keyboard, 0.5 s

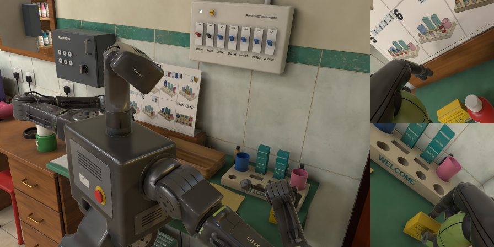R 331 653 848, 12 97 21, 48 -24 84, 8, tips 15 30 124, 16 60 125, 6 45 63, -10 42 56, -22 41 51. L -248 610 1376, 6 97 24, -26 24 -93, 96, tips 15 12 123, 24 -105 125, 6 -106 125, -10 -40 66, -21 -39 60. Base. Camera 1559, 2 39 92, 100 -4 0

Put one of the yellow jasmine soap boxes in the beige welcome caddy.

R> r12 w2 x8
